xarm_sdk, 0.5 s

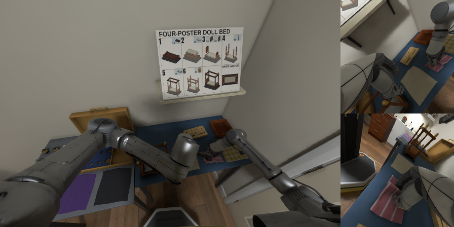R 465 -321 14, 0 0 -100, -7 100 0, 15, tips 17 41 130, 24 71 133, 7 72 132, -11 43 67. L 414 -105 232, -1 0 -100, -98 20 1, 32, tips 15 -26 134, 26 -75 135, 6 -75 135, -11 -43 72. Base. Head -4 45. Camera 136 -8 784, 70 -5 -71, -7 -100 0
right.set_servo_cartesian([465.3, -321.0, 14.1, -179.9, -0.2, -176.0])
right.set_gripper_position(122)
right.move_thumb(17.4, 40.7, 129.5)
right.move_index(24.3, 71.4, 133.1)
right.move_middle(6.8, 72.0, 132.3)
right.move_ring(-10.6, 43.4, 66.8)
left.set_servo_cartesian([413.9, -105.3, 232.4, 179.7, 0.1, -101.6])
left.set_gripper_position(266)
left.move_thumb(14.6, -26.3, 133.9)
left.move_index(25.5, -75.0, 135.3)
left.move_middle(6.5, -74.8, 135.2)
left.move_ring(-10.6, -43.3, 71.7)
base.move(0.0, 0.0, 0.0)
head.move(-3.9, 45.0)

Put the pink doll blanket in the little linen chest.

right.set_servo_cartesian([465.1, -326.8, 11.2, -179.7, -0.2, -176.0])
right.set_gripper_position(228)
right.move_thumb(14.6, 28.6, 133.7)
right.move_index(25.3, 74.2, 134.9)
right.move_middle(6.8, 73.6, 134.4)
right.move_ring(-10.6, 43.4, 69.8)
left.set_servo_cartesian([414.0, -105.1, 232.6, 179.7, 0.1, -101.6])
left.set_gripper_position(267)
left.move_thumb(14.2, -25.6, 134.0)
left.move_index(26.0, -75.5, 135.1)
left.move_middle(6.4, -74.9, 135.1)
left.move_ring(-10.7, -43.2, 71.8)
